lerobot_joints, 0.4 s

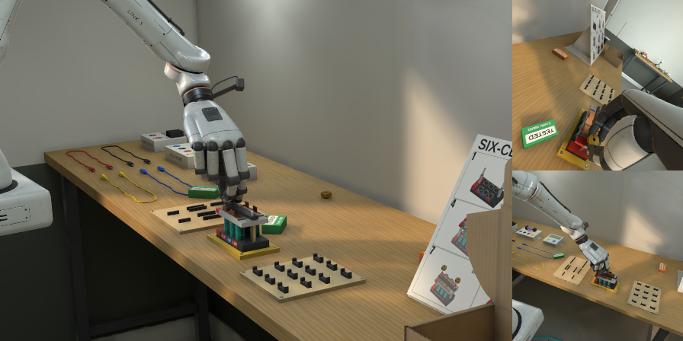R joints 13 19 119 -67 59 106, 516 -238 102, 2 0 -100, -13 -99 0, 16, tips 20 48 176, 34 87 177, 9 85 177, -14 58 83, -30 58 75. Torso joints 510. Camera -331 -1728 567, 51 83 -24, 85 -53 -3
{"j1.pos": 12.9, "j2.pos": 19.3, "j3.pos": 118.7, "j4.pos": -66.9, "j5.pos": 58.6, "j6.pos": 106.3, "grip.pos": 12, "thumb_x.pos": 20.4, "thumb_y.pos": 48.3, "thumb_z.pos": 176.0, "index_x.pos": 33.6, "index_y.pos": 87.5, "index_z.pos": 177.4, "middle_x.pos": 9.0, "middle_y.pos": 84.5, "middle_z.pos": 176.6, "ring_x.pos": -14.1, "ring_y.pos": 58.0, "ring_z.pos": 82.8, "little_x.pos": -30.4, "little_y.pos": 58.1, "little_z.pos": 74.8, "t1.pos": 510.0}

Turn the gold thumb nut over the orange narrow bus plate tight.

{"j1.pos": 14.4, "j2.pos": 33.3, "j3.pos": 96.2, "j4.pos": -55.8, "j5.pos": 92.4, "j6.pos": 115.8, "grip.pos": 1, "thumb_x.pos": 23.0, "thumb_y.pos": 60.6, "thumb_z.pos": 172.9, "index_x.pos": 32.6, "index_y.pos": 80.4, "index_z.pos": 175.4, "middle_x.pos": 9.0, "middle_y.pos": 80.7, "middle_z.pos": 175.6, "ring_x.pos": -14.6, "ring_y.pos": 60.6, "ring_z.pos": 79.8, "little_x.pos": -30.2, "little_y.pos": 58.7, "little_z.pos": 72.8, "t1.pos": 510.1}
